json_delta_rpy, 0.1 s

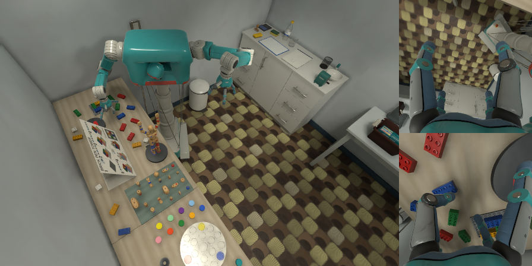R 167 -407 93, 0 3 -100, -53 -85 -2, 52, tips 0 -33 123, 96 0 109, 0 33 123, -96 0 109. L 431 353 517, 0 0 -100, -2 -100 0, 126, tips 0 73 123, 73 0 123, 0 -73 123, -73 0 123. Base. Camera 1194 79 1321, -53 12 -84, 12 99 7

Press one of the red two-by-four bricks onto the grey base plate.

{"right": {"position": {"x": 16.5, "y": 14.0, "z": 0.0}, "rotation": {"roll": -0.3, "pitch": -0.2, "yaw": 3.1}}}
